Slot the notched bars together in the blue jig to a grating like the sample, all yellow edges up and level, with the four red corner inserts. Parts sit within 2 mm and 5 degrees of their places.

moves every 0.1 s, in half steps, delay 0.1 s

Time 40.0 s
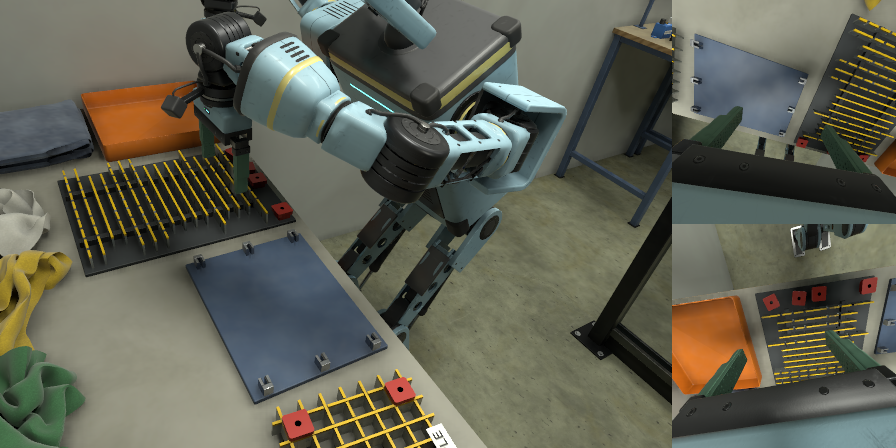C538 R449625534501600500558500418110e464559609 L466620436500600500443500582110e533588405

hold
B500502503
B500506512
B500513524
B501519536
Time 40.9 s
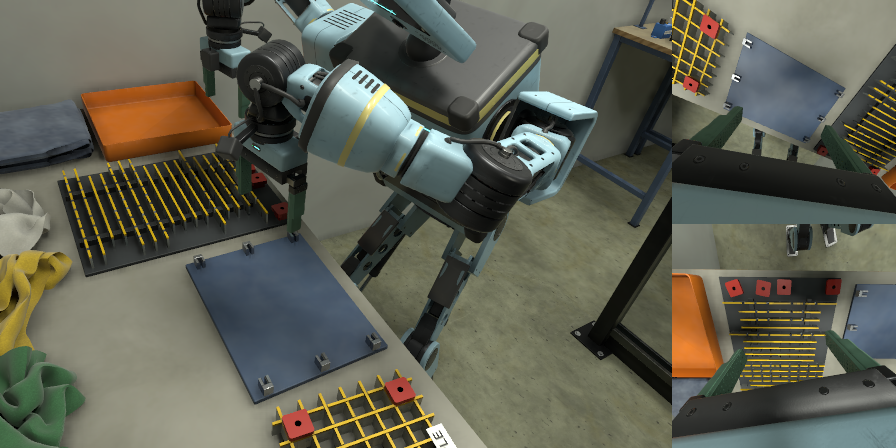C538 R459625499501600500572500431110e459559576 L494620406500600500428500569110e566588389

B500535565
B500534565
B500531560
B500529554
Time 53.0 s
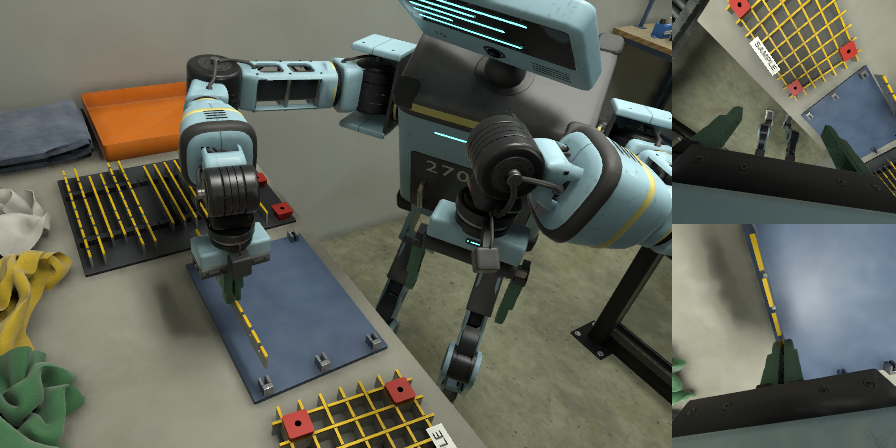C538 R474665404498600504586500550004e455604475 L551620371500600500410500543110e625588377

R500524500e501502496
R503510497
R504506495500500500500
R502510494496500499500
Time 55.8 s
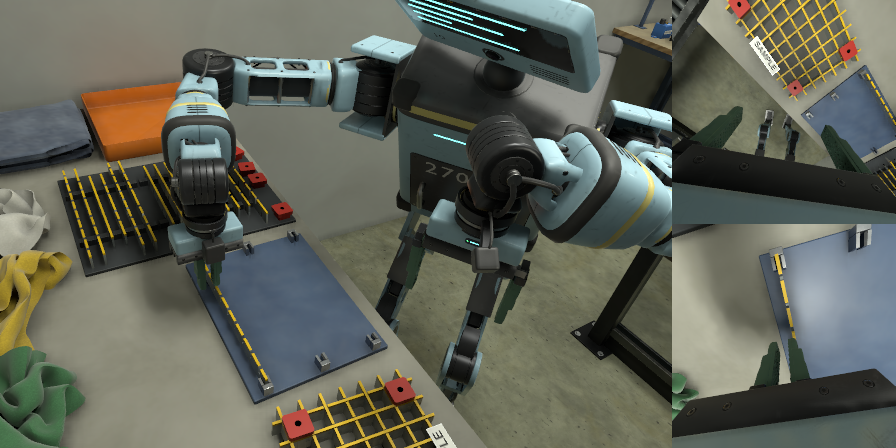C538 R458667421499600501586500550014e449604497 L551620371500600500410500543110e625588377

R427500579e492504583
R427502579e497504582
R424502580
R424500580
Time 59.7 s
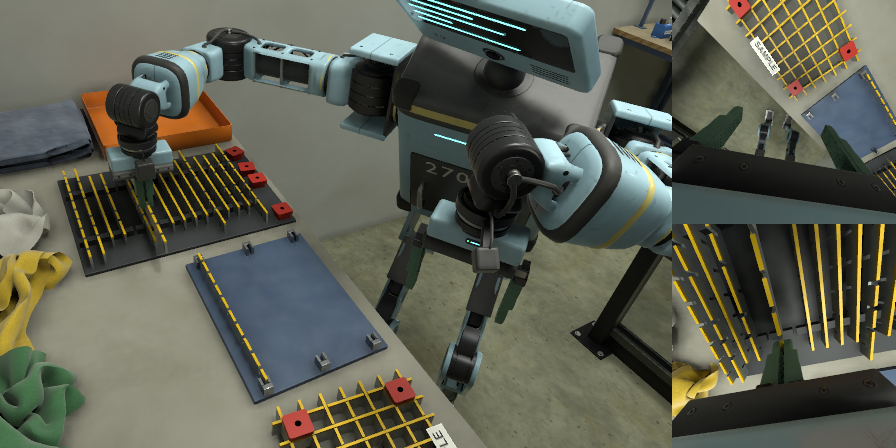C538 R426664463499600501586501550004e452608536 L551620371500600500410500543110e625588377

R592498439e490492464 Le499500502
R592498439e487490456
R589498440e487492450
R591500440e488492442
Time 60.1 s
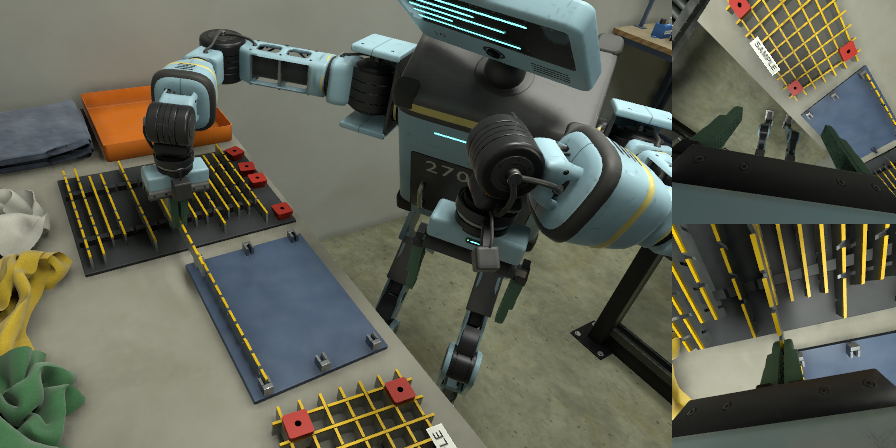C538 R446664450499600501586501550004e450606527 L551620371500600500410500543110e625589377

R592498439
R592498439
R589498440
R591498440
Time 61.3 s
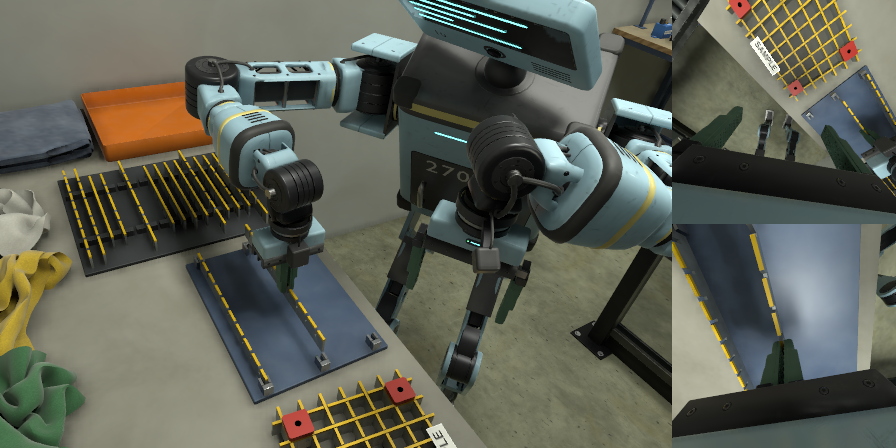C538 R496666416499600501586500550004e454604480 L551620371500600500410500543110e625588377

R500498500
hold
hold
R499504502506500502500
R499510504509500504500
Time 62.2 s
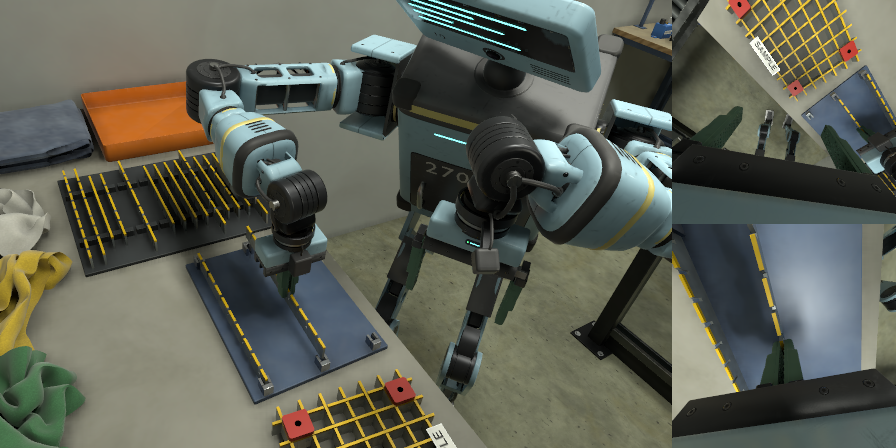C538 R496670417496600506586500550004e455604477 L551620371500600500410500543110e625589377

R504508495497500497500
R503512499493500495500
R500516500
R500518500496500499500
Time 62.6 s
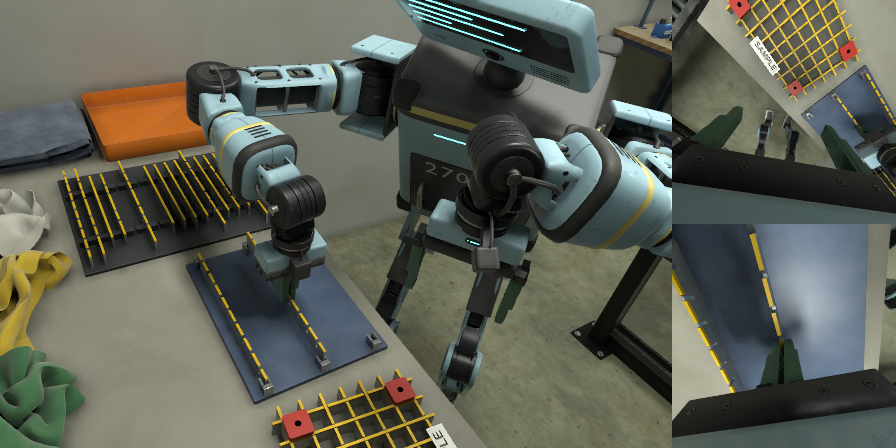C538 R496672416499600503586500551004e454606478 L551620371500600500410500543110e625589377

R500516500
R500512500
R500506500
hold
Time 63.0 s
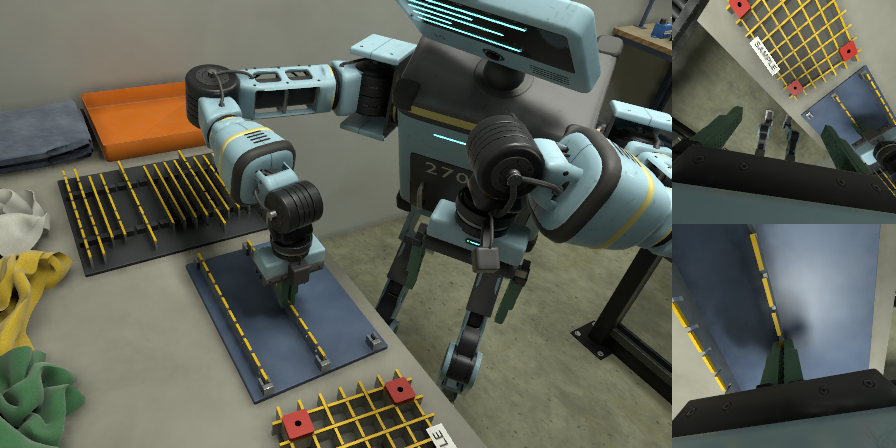C538 R496675416499600501586500551004e454607479 L551620371500600500410500543110e625589377

hold
R500498500
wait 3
R500500500500500500515
R500500500500500500510
hold
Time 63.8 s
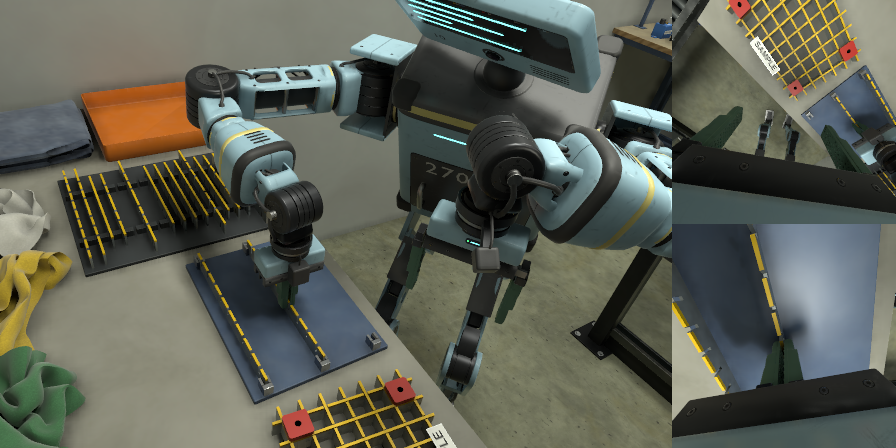C538 R496675416499600501586500551013e454607479 L551620371500600500410500543110e625589377

hold
R500496500
R497474501
R487458506
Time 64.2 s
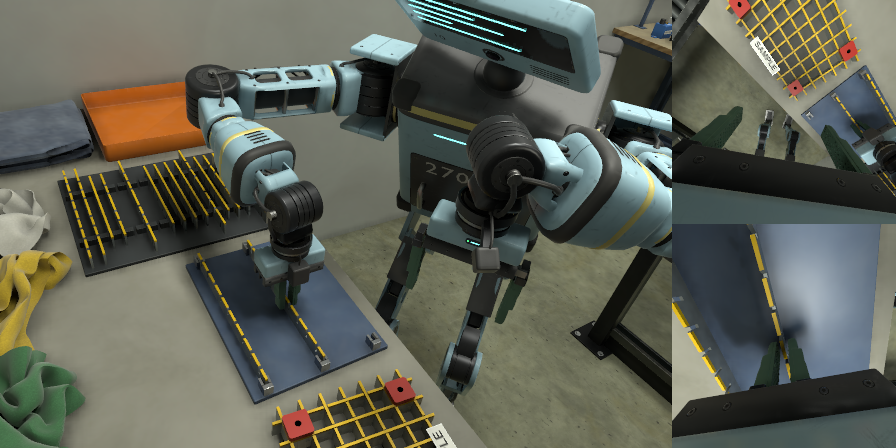C538 R496674416499600501586500551014e454606479 L551620371500600500410500543110e625589377

R455464522
R423480535
R405492543
R403496542e483496577
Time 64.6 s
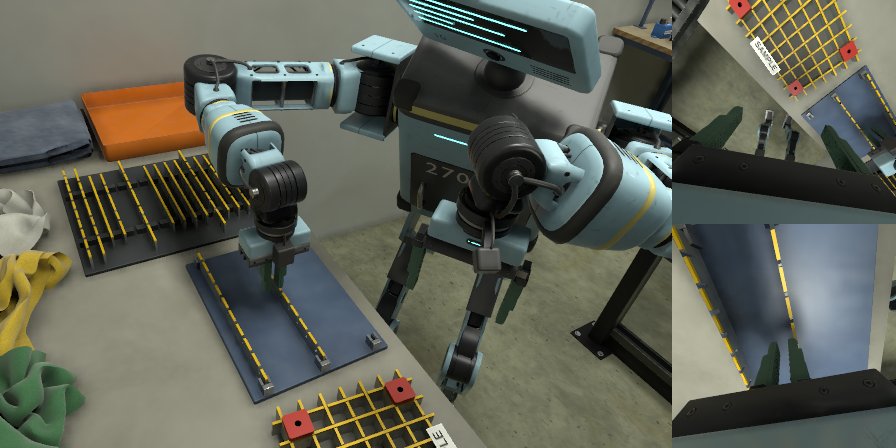C538 R484668421499600501586500551014e450605492 L551620371500600500410500543110e625589377

R403498542
R403500542
R403502542
R400500543
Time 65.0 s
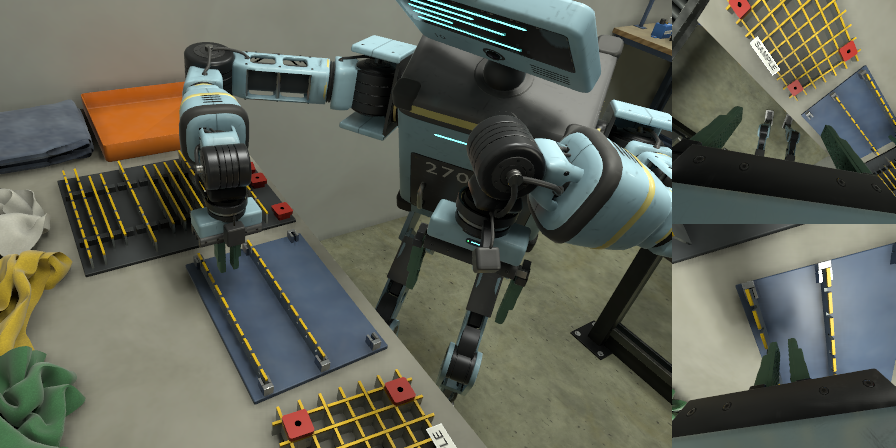C538 R463667431499600501586500551014e448606507 L552620371500600500410500543110e625589377

R403500542
R403500542
R405500543e502498535
R403500542e502496529
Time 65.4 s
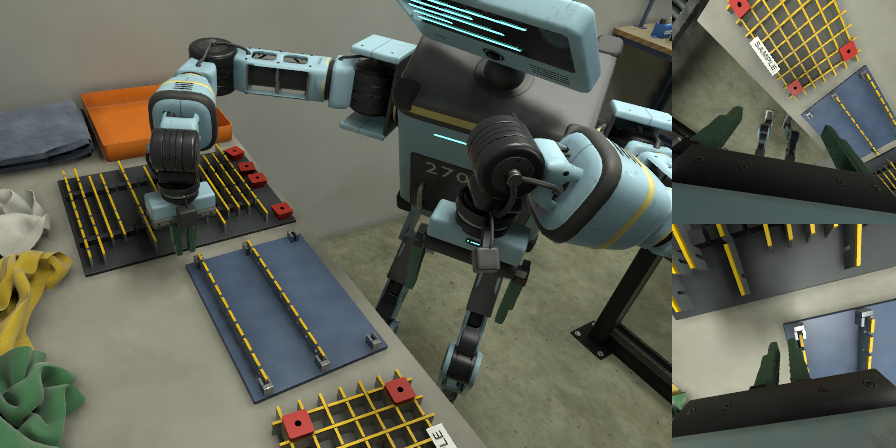C538 R441667440500600501586500551014e448606517 L551620371500600500410500543110e625589377

R403500540e503500525
R403500542e501502513
R402500544e500498506
R405500543
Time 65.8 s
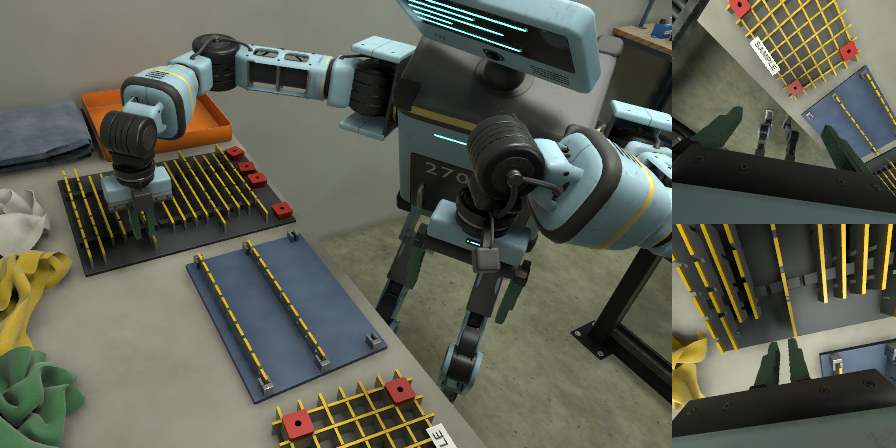C538 R420667449500600501586499551014e449606520 L551620371500600500410500543110e625589377

R403500540
R405500541
R406502539
R414502536
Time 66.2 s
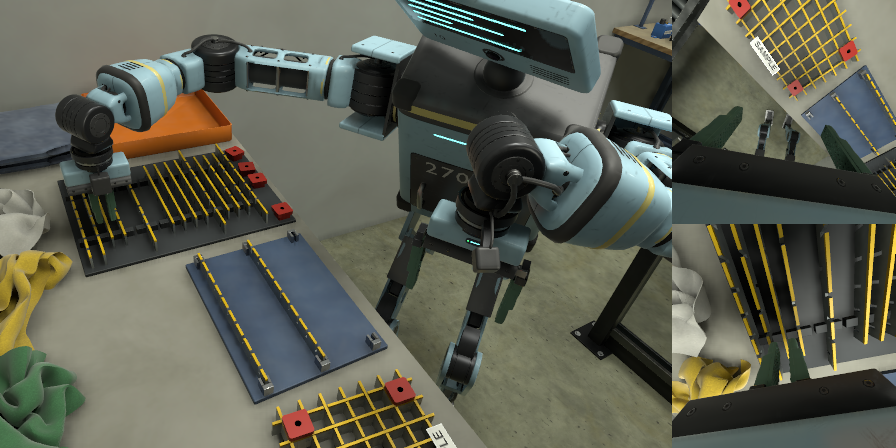C538 R399668459500600501586499551014e448607516 L551620371500600500410500543110e625589377

R434504526
R458504516
R480504507
R495502502
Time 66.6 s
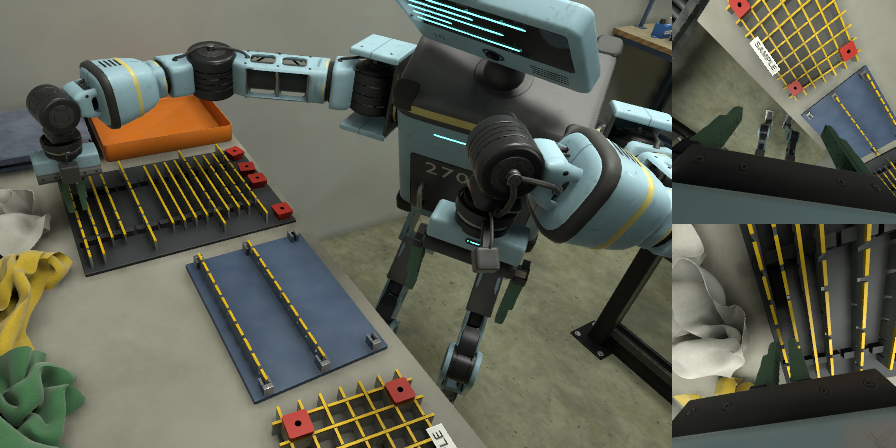C538 R386668464500600501586499551014e448608510 L551620371500600500410500543110e625589377

hold
hold
hold
R501502498
R499516497
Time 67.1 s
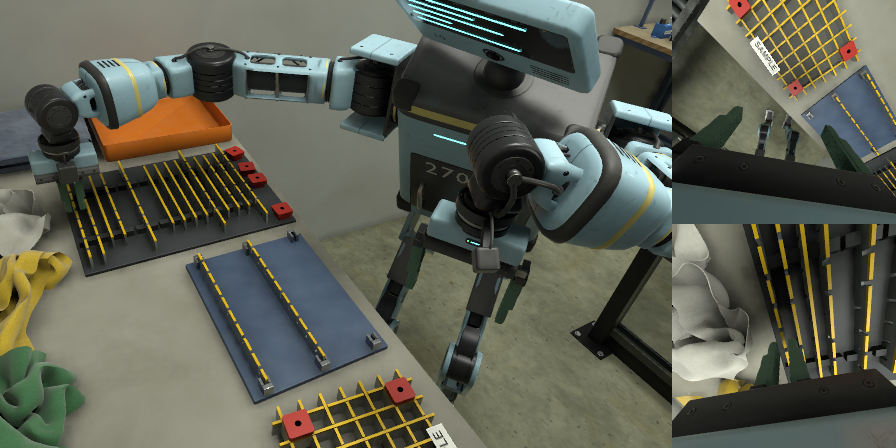C538 R386669464499600501586500551014e448608510 L551620371500600500410500543110e625589377

R499532497
R498534499
R497526501499500502500
R500514500
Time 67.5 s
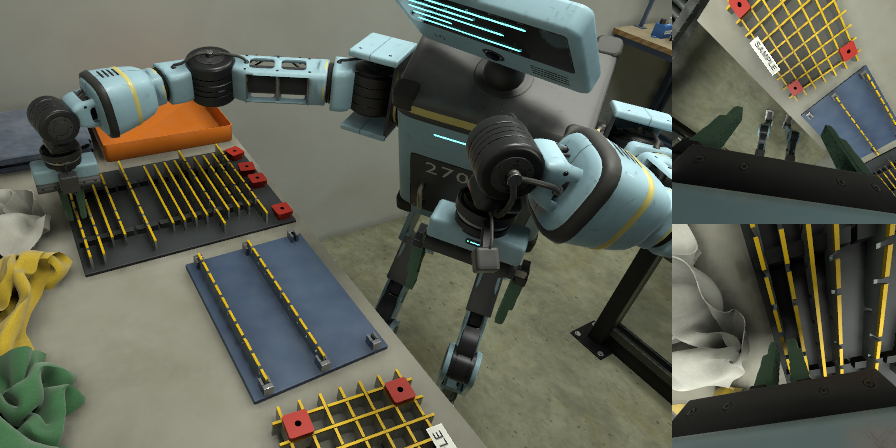C538 R385675464499600501586500551014e448610509 L551620371500600500410500543110e625589377

R500506500
R500502500
hold
R500500500500500500487
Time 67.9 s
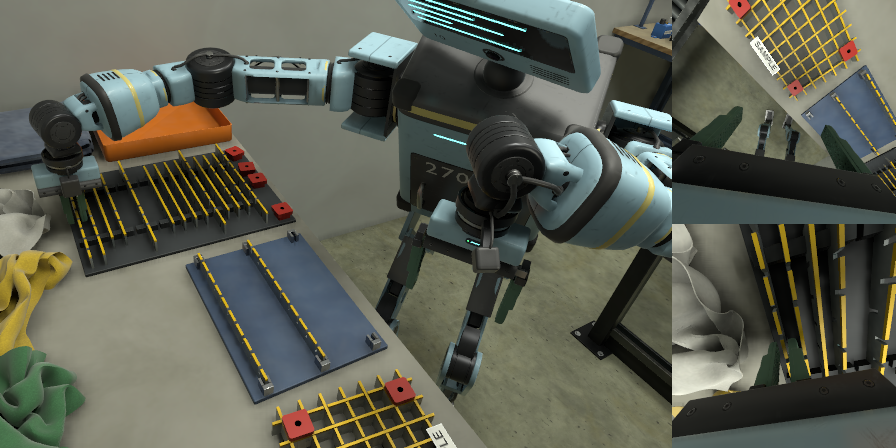C538 R386676464499600501586501551014e448610509 L551620371500600500410500543110e625589377

hold
hold
hold
R500496500
R500474500
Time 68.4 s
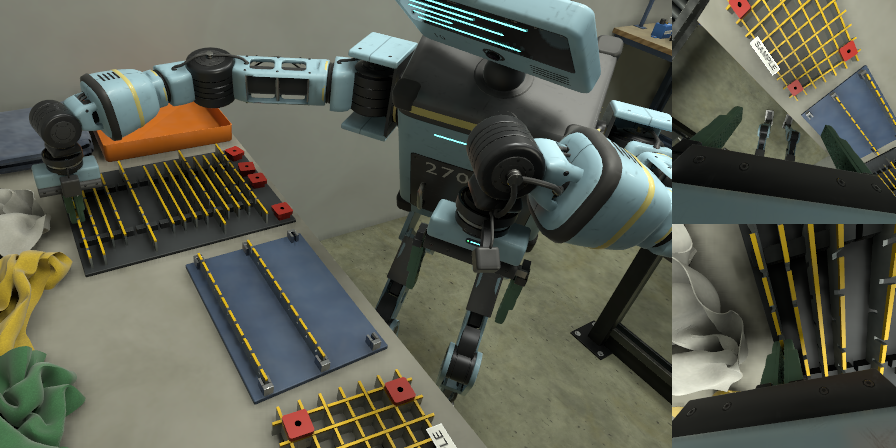C538 R386676464499600501586500551004e448610509 L551620371500600500410500543110e625589377

R504452500
R529444492500500500500e498474527
R560452484
R583472478
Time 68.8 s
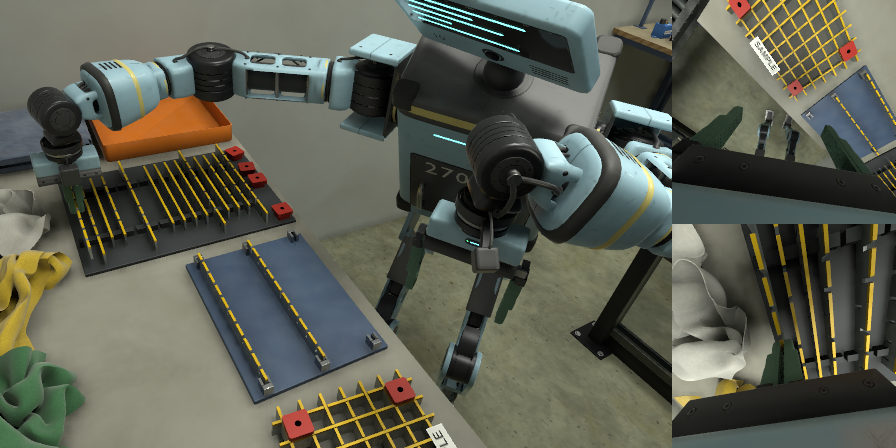C538 R390667463498600501586501550004e448606516 L551620371500600500410500543110e625589377

R595488474
R602496473
R602498473
R602498473
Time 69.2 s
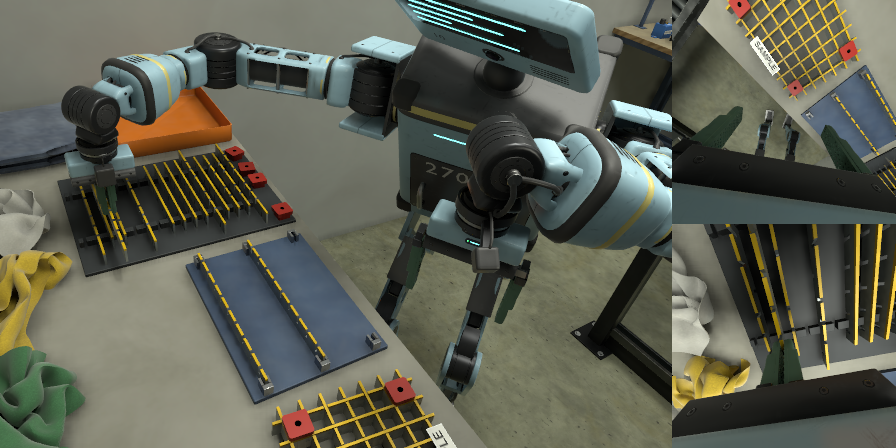C538 R411664457498600501586501550004e449607525 L551620371500600500410500543110e625589377

R602500474
R602500473
R602500473e497494497
R602498473e498494489
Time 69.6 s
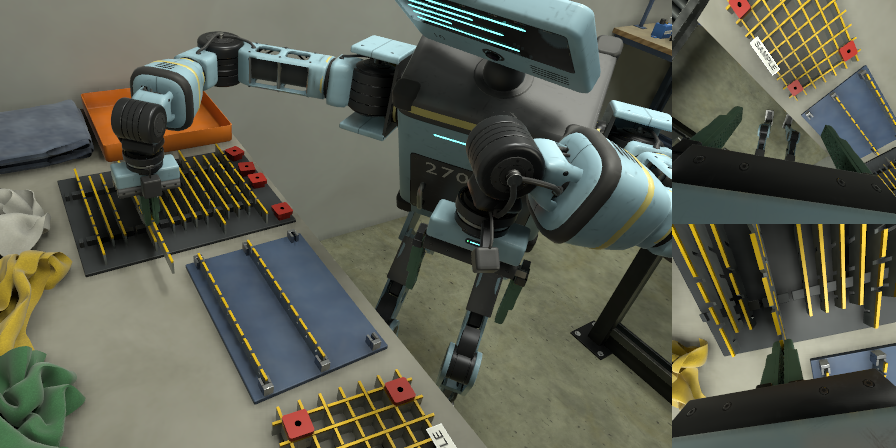C538 R433664452498600501586501550004e450607527 L551620371500600500410500543110e625589377

R601498472e495494479
R602500473
R603498471
R601498472
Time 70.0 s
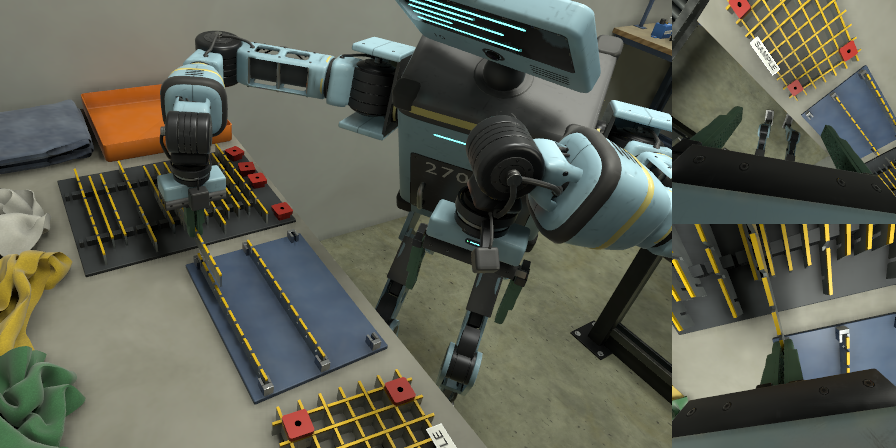C538 R455664446498600501586501550004e449606521 L551620371500600500410500543110e625589377

R602500473
R602498473e496492443
R602498473e498486433
R602498474
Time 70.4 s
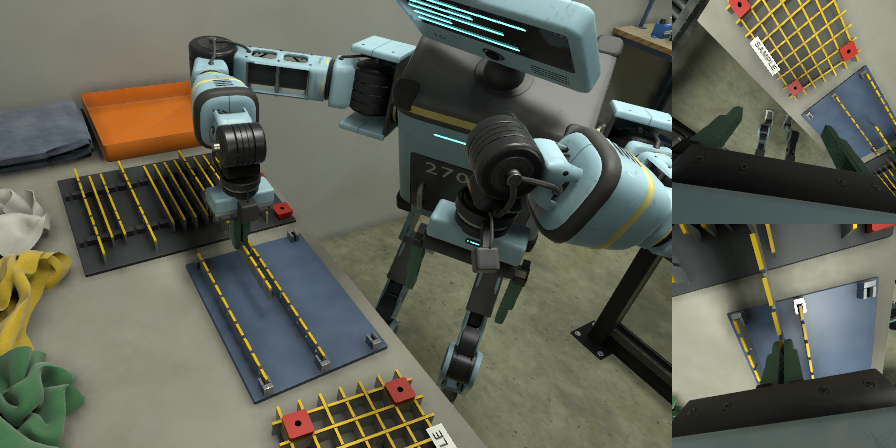C538 R478664440498600501586501550004e448604508 L551620371500600500410500543110e625589377

R600498474
R601498472
R600500474
R597500475
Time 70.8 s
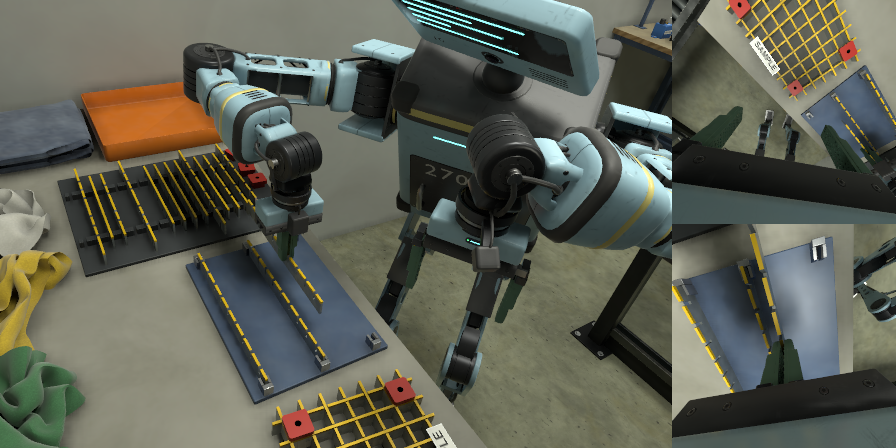C538 R500664434498600501586501550004e451603489 L551620371500600500410500543110e625589377

R590502477e532490411
R568506483
R543508488
R519508494
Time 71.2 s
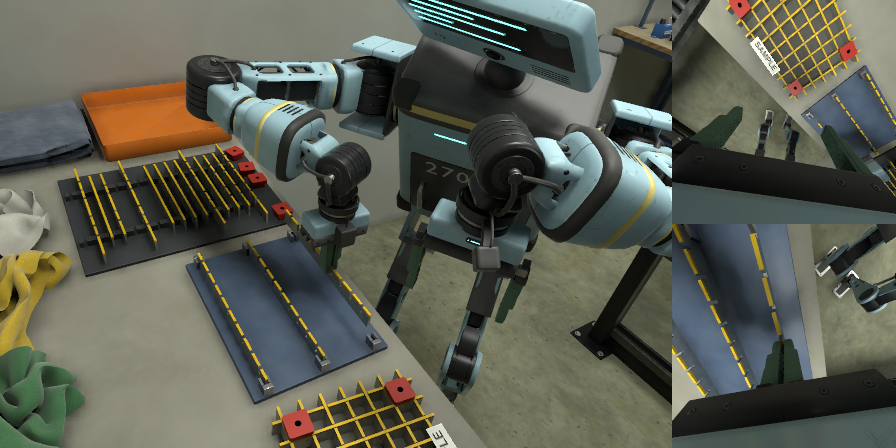C538 R517665429498600501586501551004e456602474 L552620371500600500410500543110e625589377

hold
R500498500
hold
R500498500502500501500
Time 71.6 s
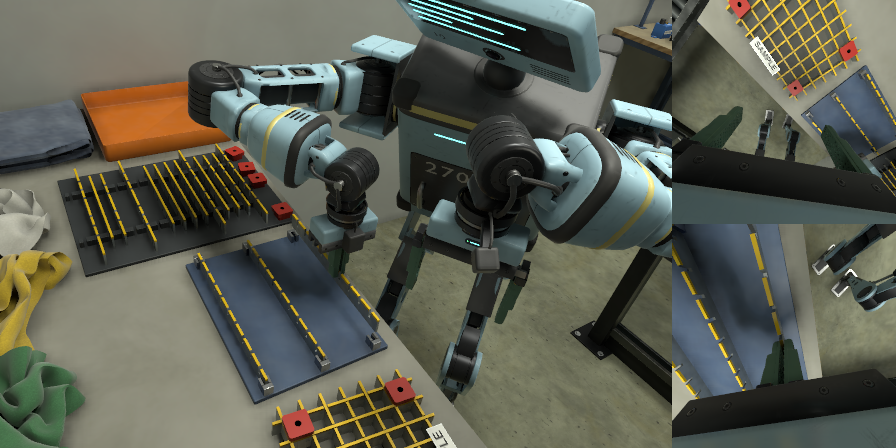C538 R518666429499600501586501551004e456603473 L551620371500600500410500543110e625589377

R499504502506500502500
R499510504507500503500
R499514504507500503500
R499514502
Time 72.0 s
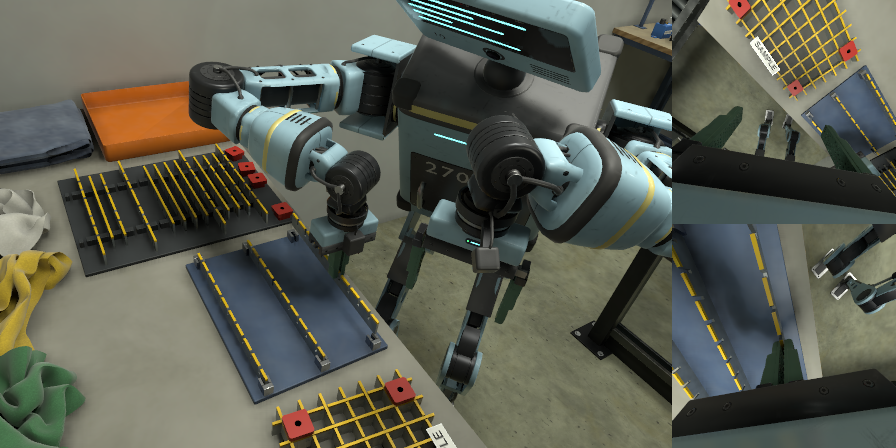C538 R518668429498600505586500550004e457603471 L551620371500600500410500543110e625589377

R501512496
R505510493498500499500
R504510495496500499500
R500512500494500498500
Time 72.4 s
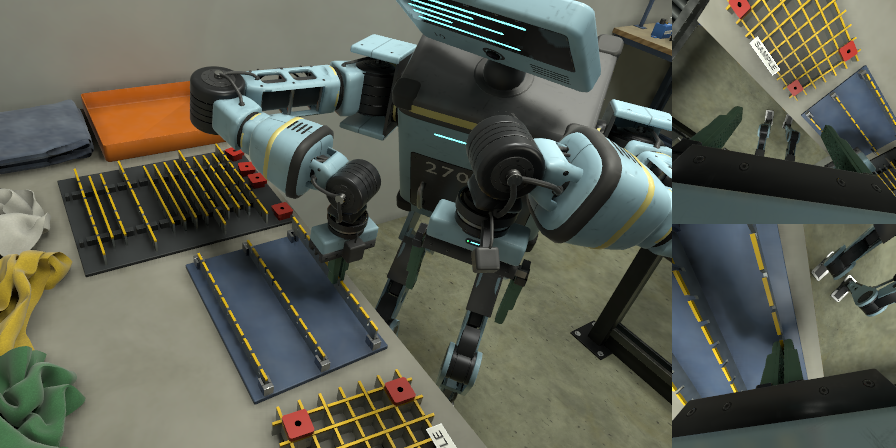C538 R519671429497600505586500550004e458605471 L551620371500600500410500543110e625589377

R500514500495500496500
R500518500497500497500
R499516502
R499510502
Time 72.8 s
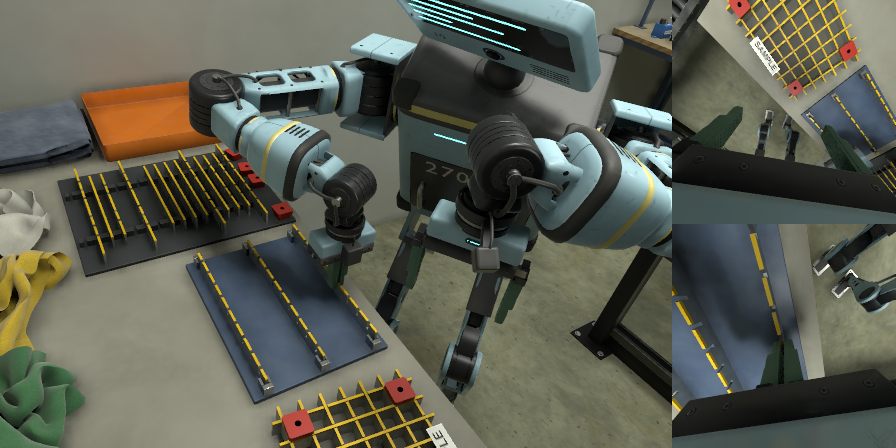C538 R519674429500600502586499551004e457608473 L551620371500600500410500543110e625589377

R499504502
hold
hold
R500502500500500500514
R500502500500500500510
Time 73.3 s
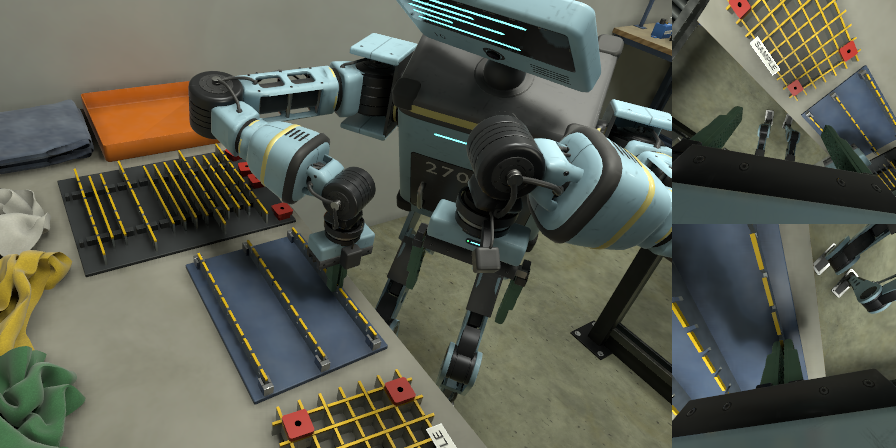C538 R518675429500600502586499551004e457608473 L551620371500600500410500543110e625589377

hold
hold
R499486502
R497462501
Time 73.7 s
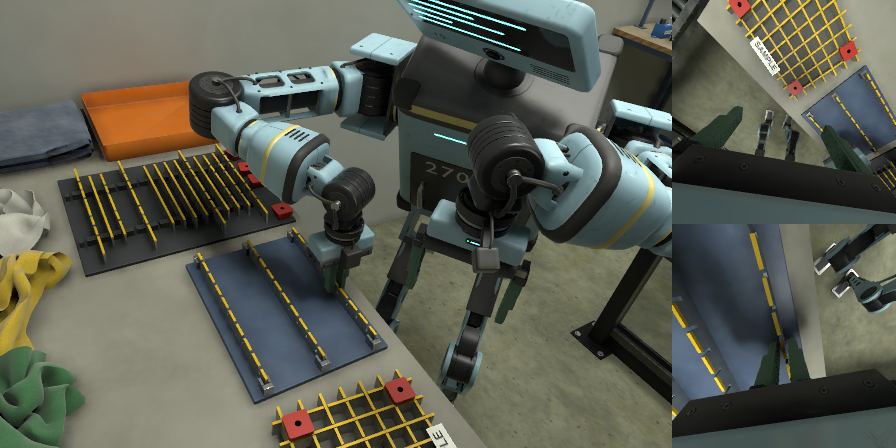C538 R518675429500600502586499551014e456607473 L551620371500600500410500543110e625589377

R477456510e487472529
R440472529e471480570
R413488542e464494600
R405496547e469502610
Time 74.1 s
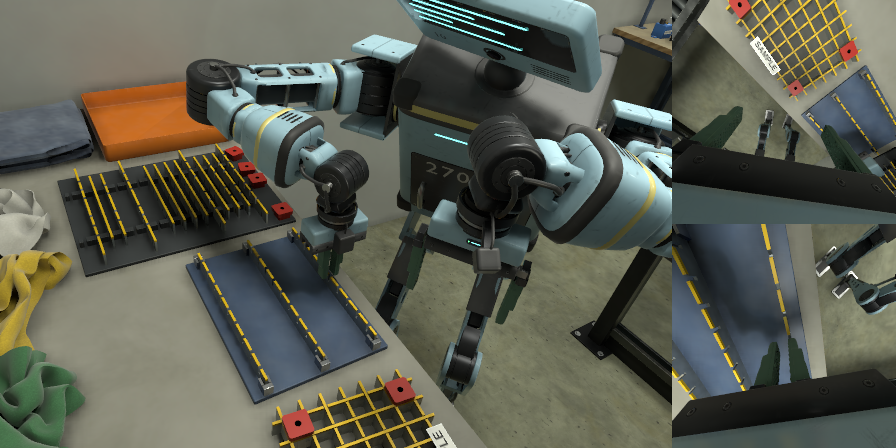C538 R510668433500600502586500551014e451604486 L552620371499600500410499543110e625589377

R403498547e476506613
R403498547e484504614
R406502550
R409500553
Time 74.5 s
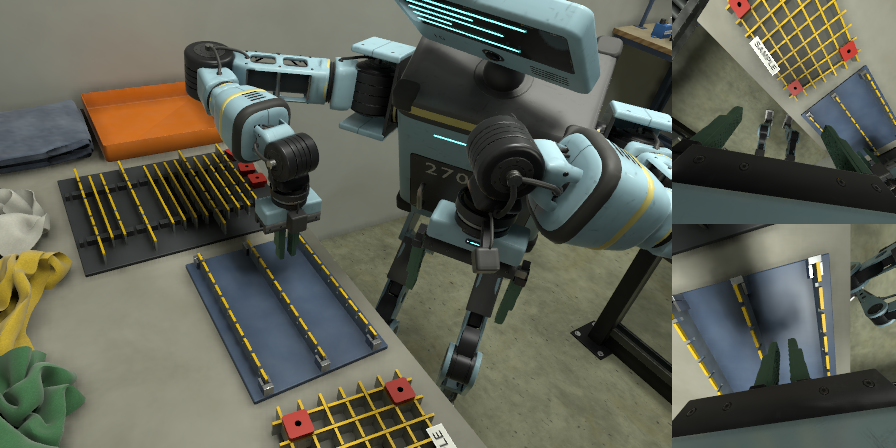C538 R489667444500600501586499551014e448605511 L551620371500600500410500543110e625589377

R413500561
R419500568
R428502576499500502500
R436500583
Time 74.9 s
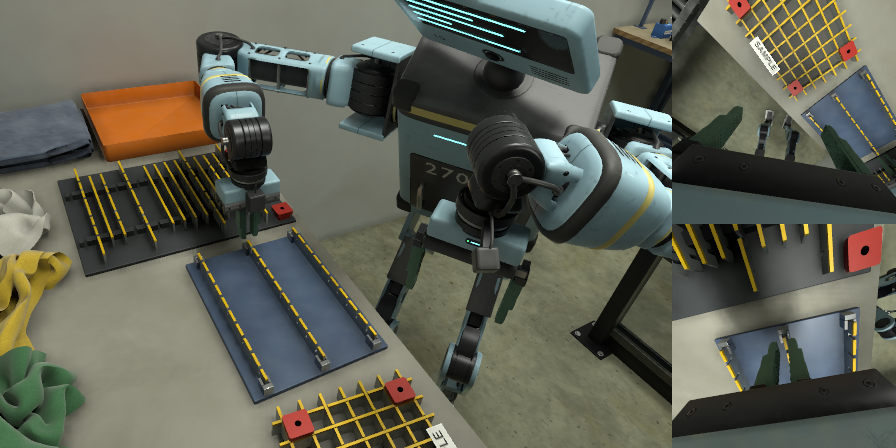C538 R470668458500600501586500551014e452608535 L551620371500600500410500543110e625589377

R447500589
R456502594
R462500599e559516599 Le500498500
R473500599e565518593
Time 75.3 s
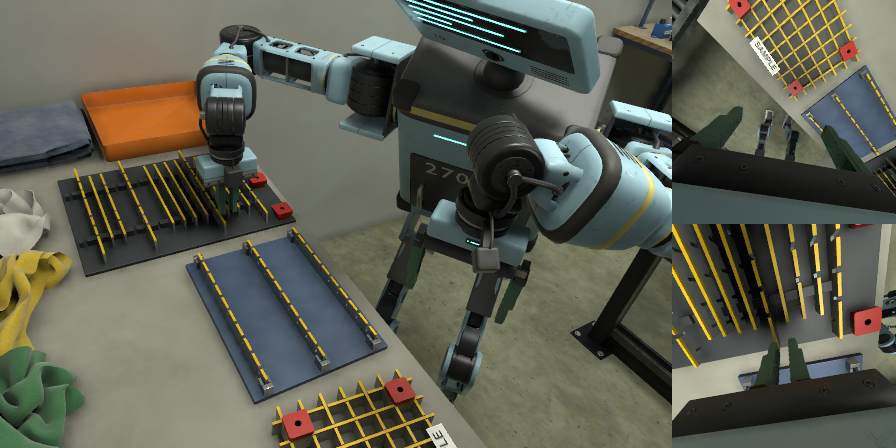C538 R459668478499600501586500551014e463611557 L551620371500600500410500543110e625589377

R481502602e574516588
R484502605e578512583
R484500603e584510572
R486502599e580506560
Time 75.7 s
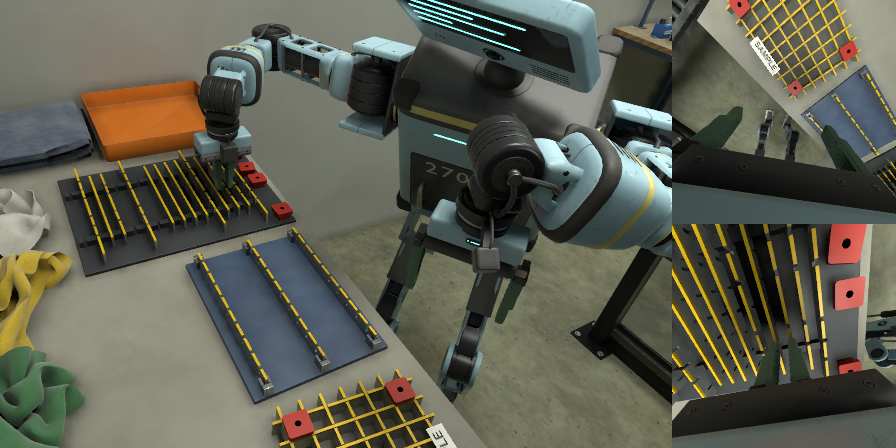C538 R454668500499600501586500551014e480614575 L551620371500600500410500543110e625589377

R487504585e568504545
R489506562e549504529
R495504536
hold
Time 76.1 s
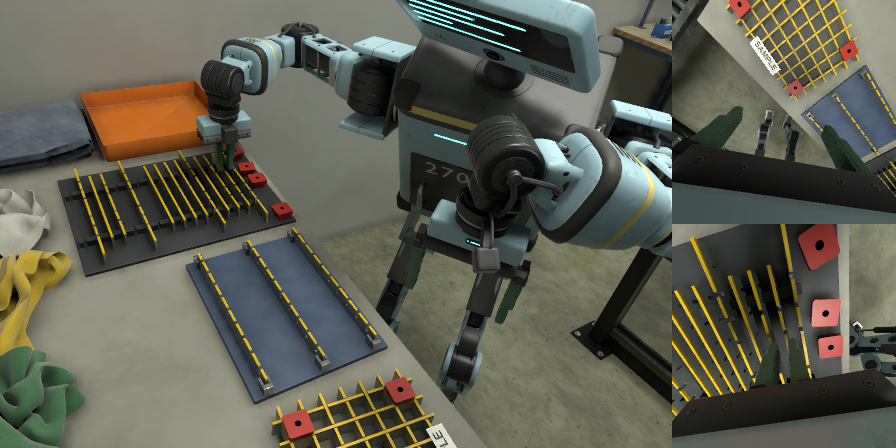C538 R452668517499600501586500551014e492615583 L552620371500600500410500543110e625589377

hold
hold
hold
R503516493
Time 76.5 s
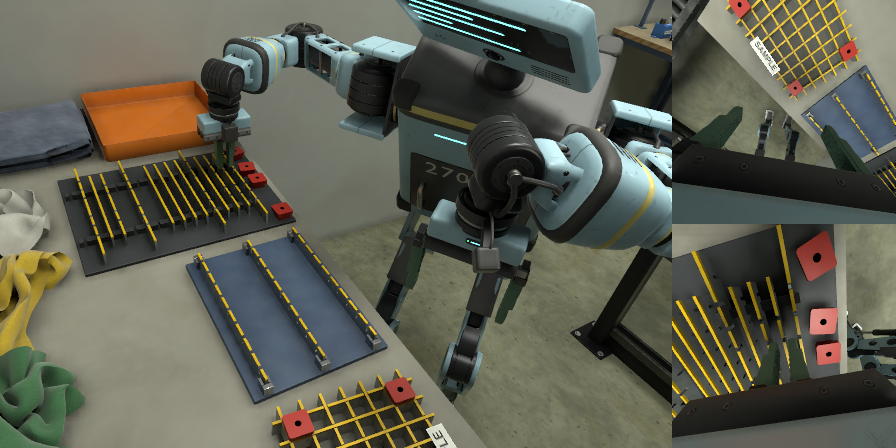C538 R452668518499600501586500551014e492615583 L551620371500600500410500543110e625589377

R505530487
R504530491
R503524497
R500516500
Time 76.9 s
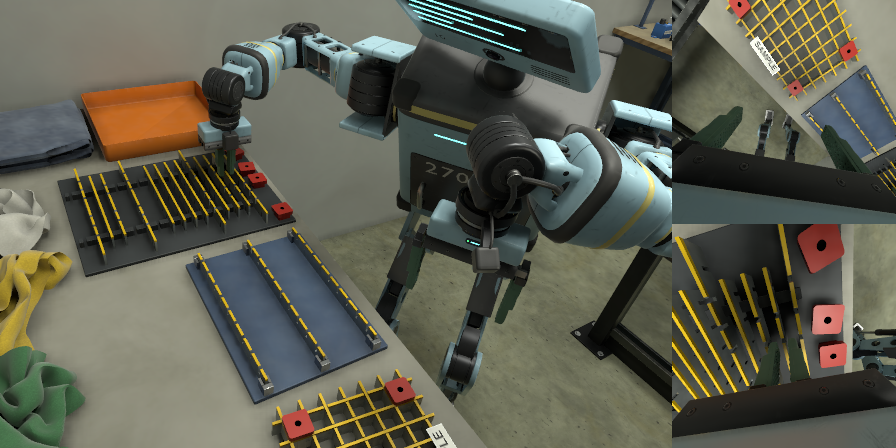C538 R453674516499600501586500551014e491614582 L551620371500600500410500543110e625589377

R500508500
hold
hold
R500500500500500500487
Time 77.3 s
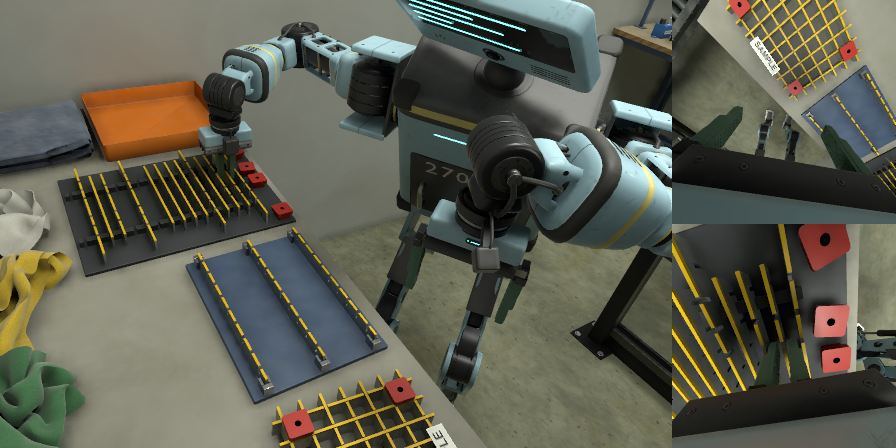C538 R453675516499600501586500551014e491614582 L551620371500600500410500543110e625589377

hold
hold
hold
R500496500
R500474500e504506501
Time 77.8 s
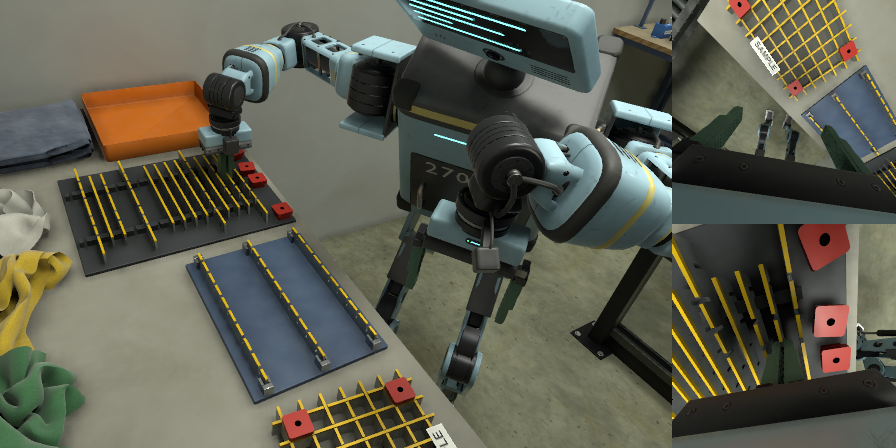C538 R453675516499600502586500551003e491614582 L551620371500600500410500543110e625589377

R501450498500498500500
R501448485500490500500
R502458471500480500500
R504474456500472500500
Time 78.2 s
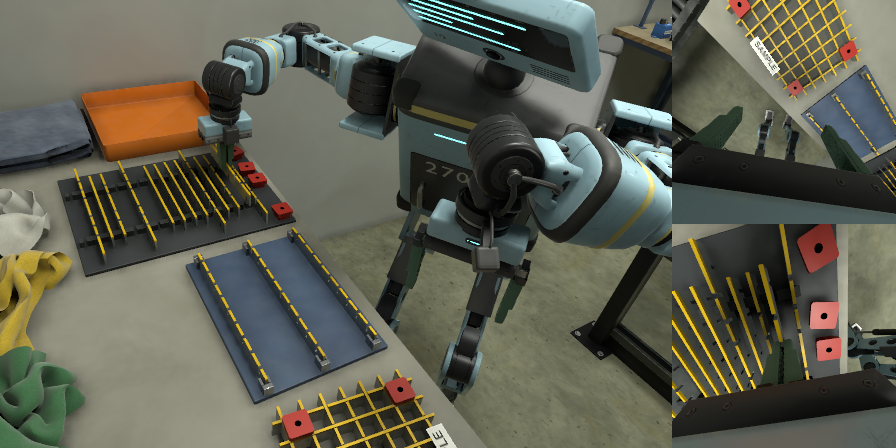C538 R453666514499600502583500555003e488613581 L552620371500600500410500543110e625588377

R504488446500466500500e454500470
R506496440500464500500e450502464
R506498438498464499500e450500462
R508498441498464499500
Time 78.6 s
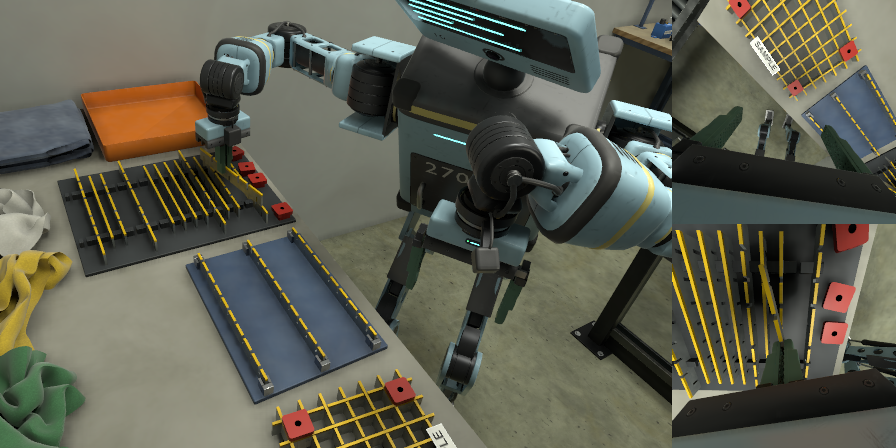C538 R454664502499600502567500574003e478613573 L551620371500600500410500543110e625588377

R511498442500464500500
R513498443500464500500
R514498441500464500500
R516498442498464499500
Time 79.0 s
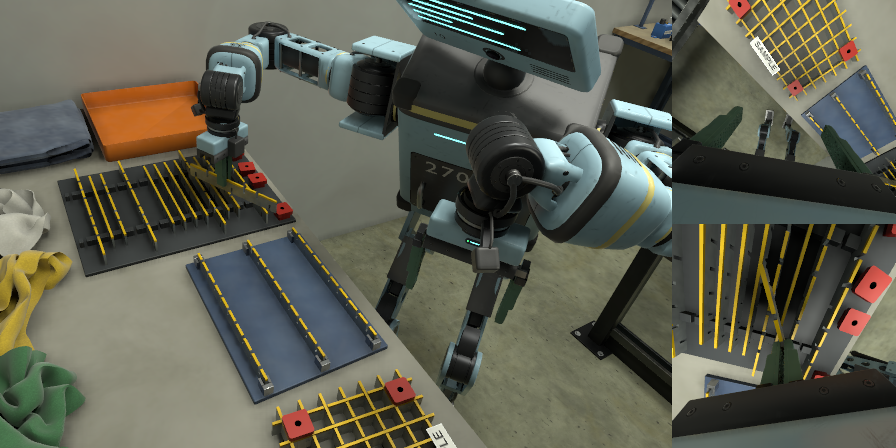C538 R456664489499600501544500590003e468611564 L551620371500600500410500543110e625588377

R518498442498464499500
R517498444500464500500
R519500445500464500500
R519500445498464499500
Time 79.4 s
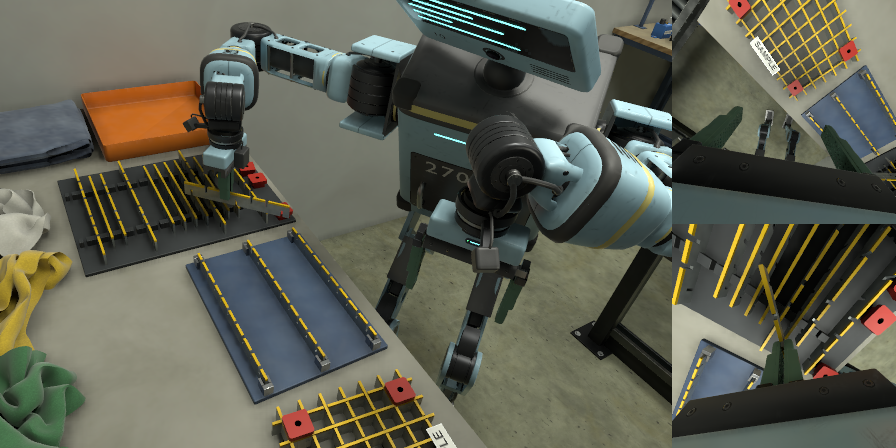C538 R460664476499600501517500599003e460609552 L551620371500600500410500543110e625588377

R519498445498464499500
R521498444500464500500
R521498444499464502500
R521498446499464502500
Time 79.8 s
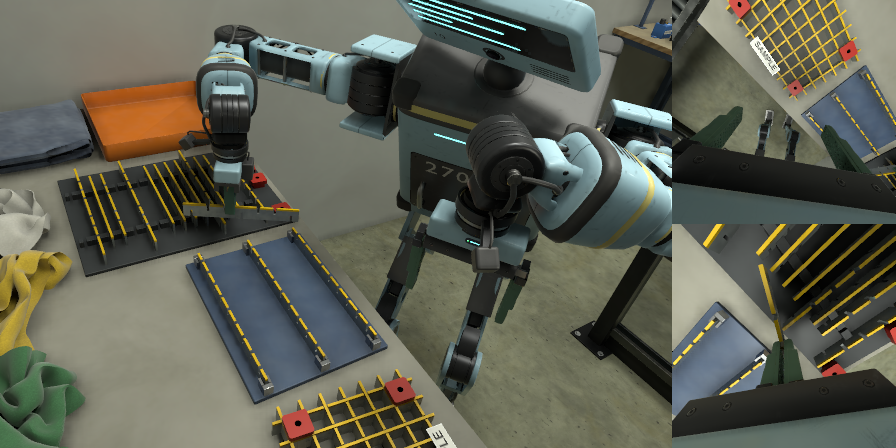C538 R465664464499600500489500599003e453608539 L551620371500600500410500543110e625588377

R521498446500464500500
R521500444500464500500
R521502446500466500500
R519506456500470500500
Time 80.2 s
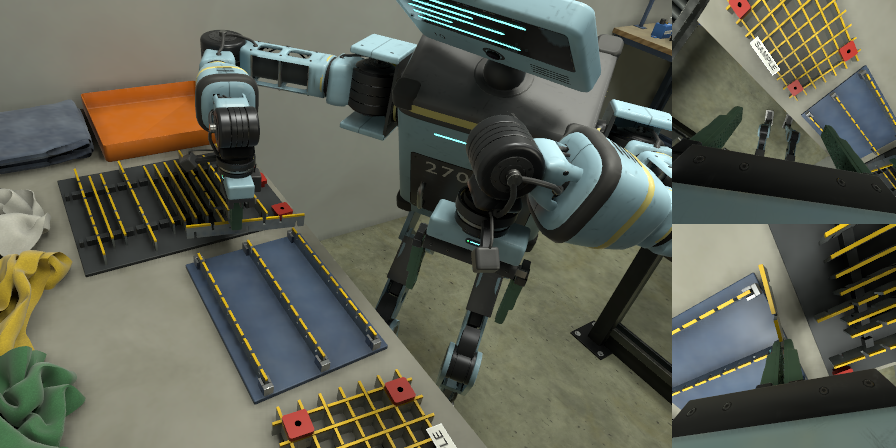C538 R469664452498600499462500593003e449607525 L551620371500600500410500543110e625588377

R515508467498478499500e494492459
R507504481498488499500e498490478
Re500496494
hold
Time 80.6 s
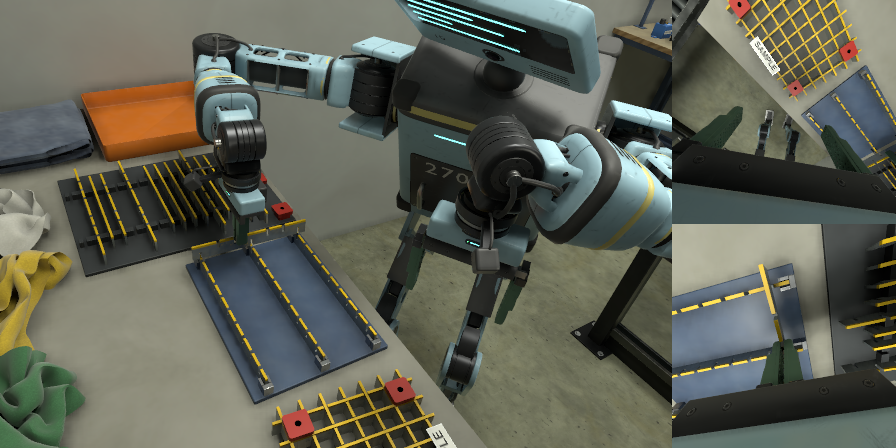C538 R471666446498600499450500586003e449606520 L551620371500600500410500543110e625589377

R499500502
hold
hold
R503502503503498499500
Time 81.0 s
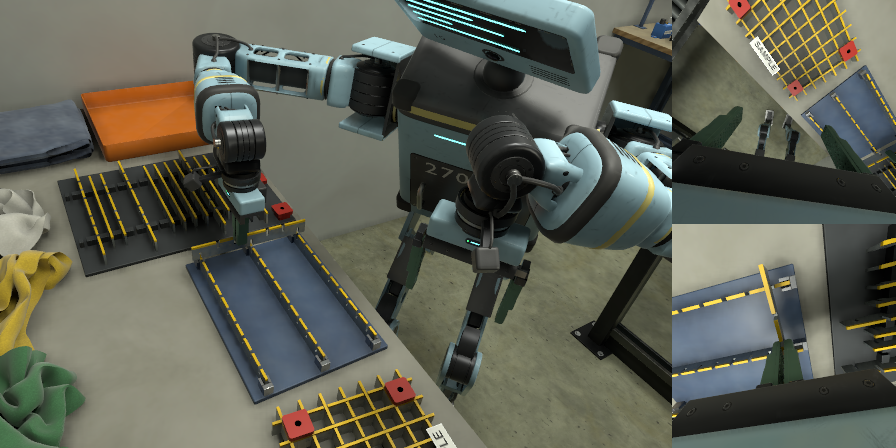C538 R471666446499600499450501587003e449606520 L551620371500600500410500543110e625589377

R504506506503496497500
R503510503
R500512500500502500500
R500520500
